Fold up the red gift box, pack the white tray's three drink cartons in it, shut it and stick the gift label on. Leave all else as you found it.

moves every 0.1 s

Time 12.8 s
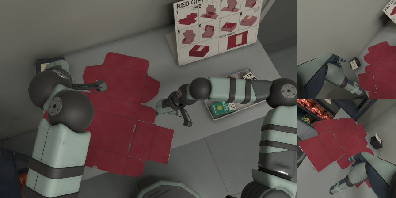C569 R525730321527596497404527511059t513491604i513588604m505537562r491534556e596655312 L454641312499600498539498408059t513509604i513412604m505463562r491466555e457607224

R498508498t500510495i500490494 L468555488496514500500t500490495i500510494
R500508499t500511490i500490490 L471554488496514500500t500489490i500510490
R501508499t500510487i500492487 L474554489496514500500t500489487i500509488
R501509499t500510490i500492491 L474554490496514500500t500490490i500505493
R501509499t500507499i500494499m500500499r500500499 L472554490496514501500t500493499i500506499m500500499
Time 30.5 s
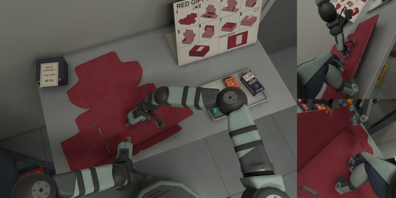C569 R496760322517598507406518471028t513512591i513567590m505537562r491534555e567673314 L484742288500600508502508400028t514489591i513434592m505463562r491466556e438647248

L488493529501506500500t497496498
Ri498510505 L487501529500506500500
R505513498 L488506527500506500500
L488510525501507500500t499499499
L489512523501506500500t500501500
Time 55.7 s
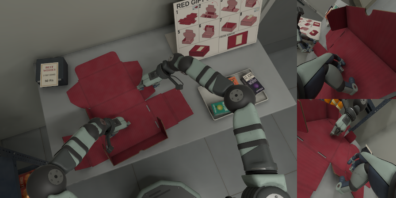C569 R506746356491600499403491477026t512513590i513567591m505537562r491534555e572671315 L473758310486598490421482441026t513488591i513434590m505463563r491466555e441659254

R473490485
R473496484
R474504485t504499501
R474510485t504497501
R476516487t503496502
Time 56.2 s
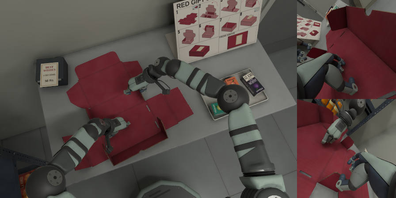C569 R491743349491600499403491477022t514518589i513567591m505537562r491534555e566669314 L472757310486598490421483441027t513488591i513433591m505463563r491466555e441659254

R478520488t502494502
R479518490t500495501
R480518490t499497501
R484518493t498498500
R489517495
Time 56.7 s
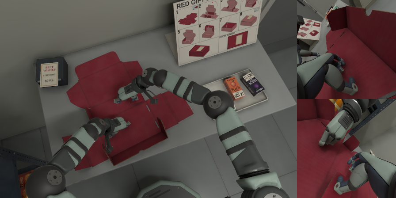C569 R481753343491600498403491477029t515510591i513567591m505537562r491534555e557677311 L472758310486598490421483441027t513488591i513434591m505463563r491466555e441659254

R495510497t498500500
Rt499501500
R500501500
Rt499502500 Li498488505
hold
R502498501
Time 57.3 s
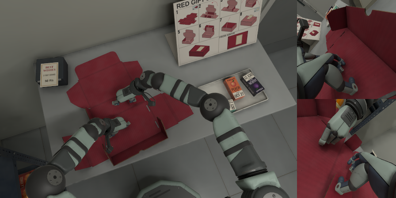C569 R480756342491600498403491477028t513511591i513567591m505537562r491534555e556679311 L473758310486598490421483441027t513488591i513434591m505463563r491466555e441659254

R510486505 L497512495
R520474509t500501500e520484507
R526467512e525481506
R529467511
R535472506t501500500
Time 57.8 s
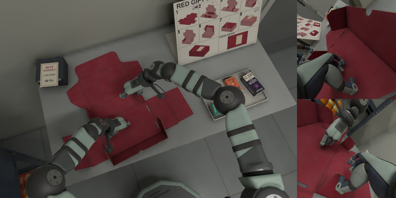C569 R488745347491600498403491478027t513513591i513567591m505537562r491534555e566670314 L473758310486599490421483441027t513488591i513434591m505463563r491466555e441659254

R542480501
R549489501
R553497503
R553505503500499499500
R552510502500498499500
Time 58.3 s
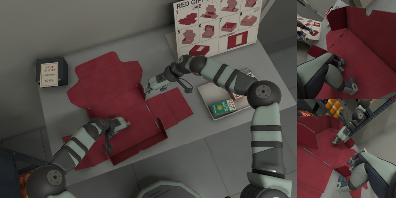C569 R516738349491600498403491477027t513513591i513567591m505537562r491534555e589663314 L473758310486599490421483441027t513488591i513434591m505463563r491466555e441659254

R549517500500498500500e531506494
R547524498500497500500e526511494
R546529496500496500500e522513494 L497512495497500503500
R542530496500497500500
R530532497499498500500
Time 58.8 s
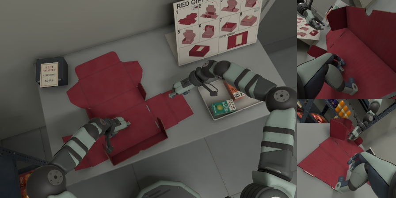C569 R542750348491600498404491472027t513513591i513567591m505537562r491534555e604668311 L473758310486598490421482441026t513488591i513434591m505463563r491466555e441659254

R516531498 Li498487505
R504525498500499499500
R497517498
R492509497
R491504496500500500500 Li498486504
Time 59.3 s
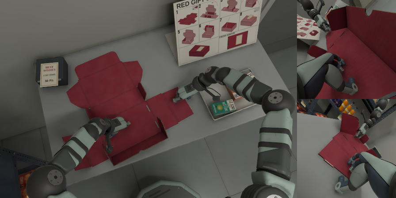C569 R545761347492600498405492471027t513513590i513567591m505537562r491534555e602673311 L473758310485598490421482441027t513488591i513434591m505463563r491466555e441659254

R489504495
R490504495t500499500
R493504496
L497512495
hold
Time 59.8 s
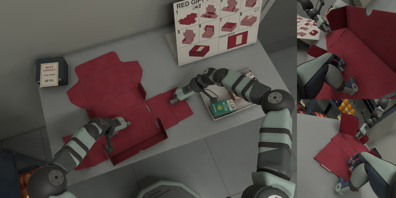C569 R543761346492600498405492471029t512511591i513567591m505537562r491534555e602673312 L473758310485598490422482441027t513488591i513434590m505463563r491466555e441659254

hold
R497499497t502502500 L496512495
R497493497 L496513495
R496488498t502503500
R495485497 L495512494
R493482495
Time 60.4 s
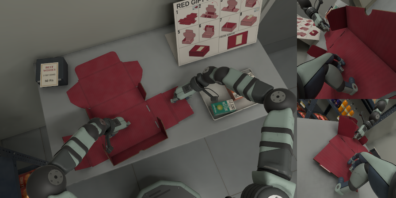C569 R542757346492600498405491471029t513510591i513567591m505537562r491534555e603670311 L472758310486598490421483441027t513488591i513433590m505463563r491466555e441659254

R490480494t502504498
R486480493t502505498 Li498488505
R483481491e500494499
R480483489t503505498e500495500
R478486488t503506498e498495501
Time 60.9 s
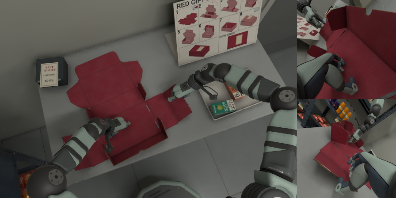C569 R538747344492600498405491471028t512511591i513567591m505537562r491534555e605665310 L472758310485598490421482441027t513488591i513434590m505463563r491466555e440659254

R476490487499499500500e494497502
R475495486e494499503
R476500486e492502503 Li498489506
R477503488t503500500e492503504
R480505489t503498501e492504504 Li498490506
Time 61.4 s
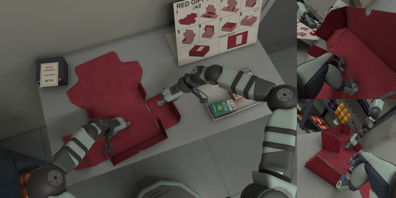C569 R526742338491600498405491470022t513517589i513567591m505537562r491534555e601663311 L472758310486598490421483441027t513488591i513433590m505463563r491466555e441659254

R484506490t503497501e493503503
R490505493t502496502e496503502 Li498490506
Rt502495502e499502501
Rt502495502 Li498490505
Rt502495501
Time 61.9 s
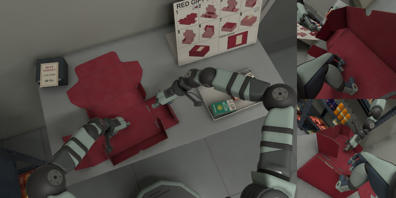C569 R521742335491600498405491470024t514515590i513567591m505537562r491534555e599664312 L472757310486598490421483441027t513488591i513433591m505463563r491466555e441659254

Rt502494501
Rt501494501
hold
hold
R500500501t499501500
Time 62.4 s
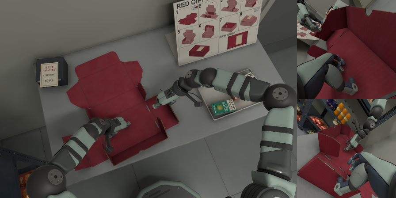C569 R522743335491600497405491470031t515509591i513567591m505537562r491534555e599664312 L473758310486598490421483441027t513488591i513434591m505463563r491466555e441659254

R510498506t499502500
R521495511
R523487511t499502499
R519480509t499502499
R510485505
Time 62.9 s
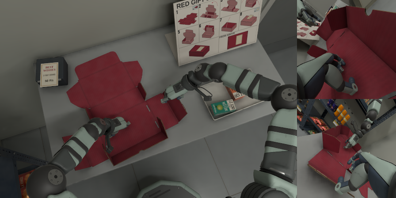C569 R531738340491600497405491470028t513511591i513567591m505537562r491534555e604661310 L473758310486598490421482441027t513488591i513434591m505463563r491466555e441659254

hold
hold
hold
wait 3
R498500499
Li498489505
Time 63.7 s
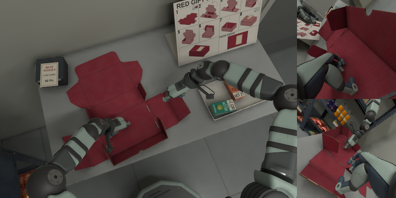C569 R532737340491600497405491470027t513512590i513567591m505537562r491534555e605660310 L473758310486598490421483441027t513488591i513434591m505463563r491466555e441659254

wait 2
Rt500500501i500501502
Rt502497507i500505508m499501510r500499504
Rt501490512i502514513m499508527r500501521
Rt501483511i503517510m498532539r498522542
Rt500482507i504513505m499550532r498546542
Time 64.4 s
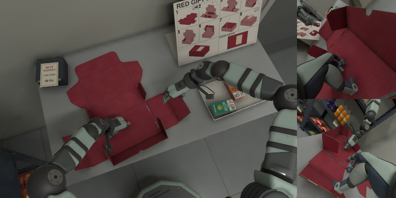C569 R532737340491600497405491470048t514503602i514581604m504545590r491535578e605660310 L473758310486598490421483441027t513488591i513434591m505463563r491466555e441659254

Ri503506501m499538516r497554524
Rt499495500i502504500m500523502r500533506
Rt498498499m500511499r501515498
Rr501507499
hold
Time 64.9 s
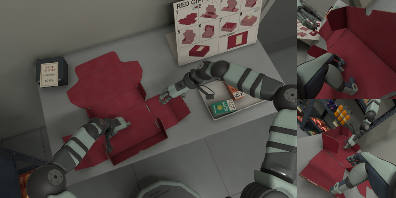C569 R532737340491600497405491470081t513490603i518588605m503589605r490588602e605660310 L473758310486598490421483441027t513488591i513434591m505463563r491466555e441659254

Rm500501500
hold
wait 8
R514502506496496510500t500507502i500498501m500498500r500498500
R529504512492492519500t500511502i500494501m500494500r500494500
R535508514491491522500t500513501i500491501m500491500r500491500
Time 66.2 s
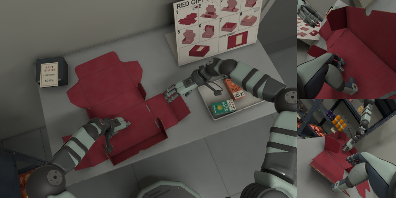C569 R537737342479597491409477466079t512495604i518585605m503588605r490587602e608664309 L472758310486598490421483441027t513488591i513433591m505463563r491466555e441659254

R530511512492492520500t500512500i500490500m500490500r500490500
R514517506495495512500t500510500i500490500m500489500r500490500
R498520499t500510500i500490500m500489500r500490500
R487518494t500506500i500490500m500489500r500489500
R485514493500500500500t500506500i500491500m500489500r500489500
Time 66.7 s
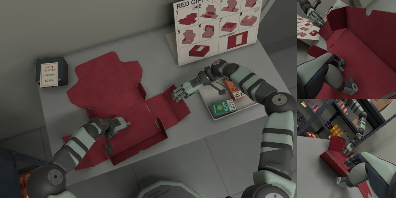C569 R542746344462591481418457462044t513512605i518567606m503569605r490570602e606676310 L472758310486598490421483441027t513488591i513434591m505463563r491466555e441659254

R490508495i500497500m500495500r500495500
Rt500500499i500499500m500499500r500496500
Rt501508499i500494499m500498500
Rt500499500i500498500m500498500
Rt500503500i500497500r500497500
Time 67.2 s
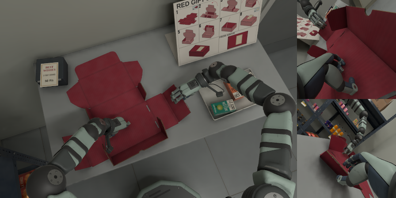C569 R540748343462590481418457462034t513516604i518562606m503564605r490564602e605677310 L473758310486598490421483441027t513488591i513434591m505463563r491466555e441659254

R497499499501500497500t500499500i500499500m500499500r500498500
R495498498503500494500t500504500i500495500m500496500r500495500
R494497498503500494500i500494500m500495500r500495500
R495497498503500494500t500504500i500494500m500495500r500495500
R496498498503500493500t500504500i500494500m500495500r500495500
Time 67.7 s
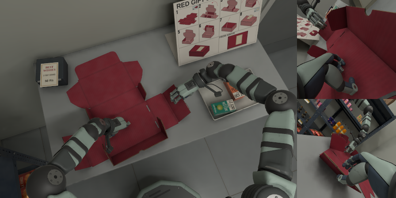C569 R539747342470594485414467460025t513520604i517555606m503559605r490557602e605672311 L473758310486598490421483441027t513488591i513434591m505463563r491466555e441659254

R495498497503500493500t500504500i500494500m500495500r500494500e498493501
R495498497503500493500i500494500m500495500r500494500
R495497498503500494500t500504500i500494500m500495500r500494500
R494497498503499494500t500504500i500493500m500495500r500494500
R495498498503500493500t500499500i500493500m500495500r500494500
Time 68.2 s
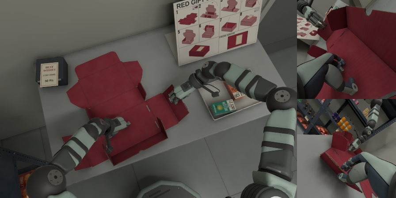C569 R537746341482598491411480458012t513524605i518546606m504551605r490548603e603668311 L473758310486598490421483441027t513488591i513434591m505463563r491466555e441659254

R495498498503500493500i500494499m500495500r500494500
R494497497503500494500m500495500r500495500
R492493497503500494500m500494500
R490488495503500493500m500494500
R486482493504500493500t501512497i500495498m500498498r500496499
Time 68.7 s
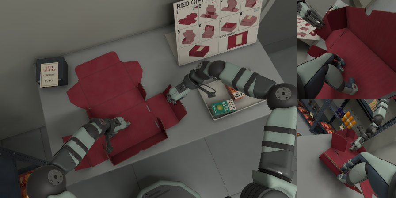C569 R534742339494600497410493458008t513521605i518541605m504543606r490542603e601662311 L473758310486598490421483441027t513488591i513434591m505463563r491466555e441659254

R484479492504500493500t502523493i499489495m500497497
R482478492503500493500t503529489i498486493m500496496r500497500
R482479491502500493500t502523490i498487493r501496498
R480480490503500493500t502523490i497484492m500496498r501494497
R479482489503500493500i497483491m501495498
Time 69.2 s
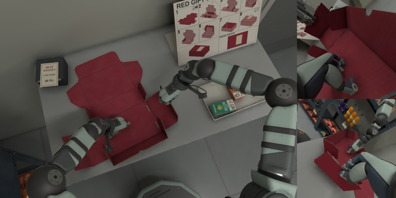C569 R525731335506600503410507458000t513530603i517539605m503541603r489541602e595652311 L473758310486598490421483441027t513488591i513434591m505463563r491466555e441659254

R478485489504500492500e479488501
R478488489504500492500t503523490
R484493492503500494500
R492497496
Li498489505
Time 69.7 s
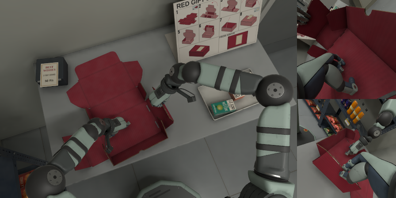C569 R517726331515598508411518458000t513529603i518539604m504540603r489540602e586647311 L472758310486598490421483441027t513488591i513434591m505463563r491466555e441659254

hold
hold
R499500499
R500501500t503518493i498488494m500497499r501495498
R506503503499500501500t501506498i499496498m500499499r500498499
R514506506499500502500t500499500i500501500m500501500r500501500
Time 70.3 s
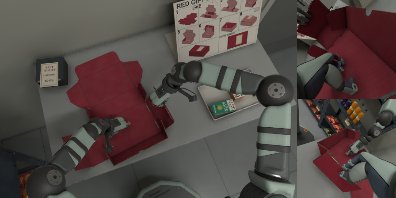C569 R519727332515599508411516458000t513528604i518539604m504540603r489540603e587647311 L472758310486598490421483441027t513488591i513433591m505463563r491466555e441659254

R517507508499500503500
R517506509498500503500m500501500r500501500
R517504510498500503500t500500499i500501501m500501500r500502500
R515499509t500498499i500503500m500503500r500503500
R513488508500500501500t500494500i500509500m500509501r500507500
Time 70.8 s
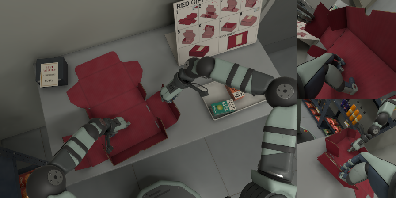C569 R528729336510599505410511457003t512526603i518542605m504542603r489543603e594649310 L472758310486598490421483441027t513488591i513434591m505463563r491466555e441659254

R507479509t500490501i500515500m500513501r500511500
R491484512502502500500i500515500m499513501r500514500
R473495516504503499500t500496501m499509501r501510500
R459506520505504498500r501507500
R452512521506504497500t500502500
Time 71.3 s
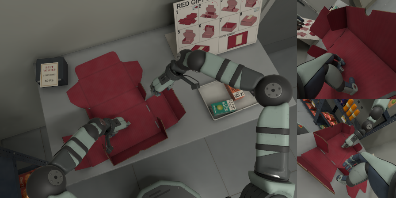C569 R518725345511599511409515462028t512517604i518558605m503558605r490558603e585647311 L472758310486598490421483441027t513488591i513434591m505463563r491466555e441659254

R453516520506504498500t500503500
R460518518505503499500
R470521514504503499500
R480524510
R489527507
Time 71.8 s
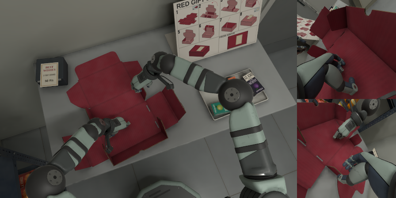C569 R501736353515598517407519468026t512520604i518558605m503558605r490559603e564655312 L472758310486598490421483441027t513488591i513433591m505463563r491466555e441659254

R494529505
R496530504
R496528504
R498517502 Li498490505
hold
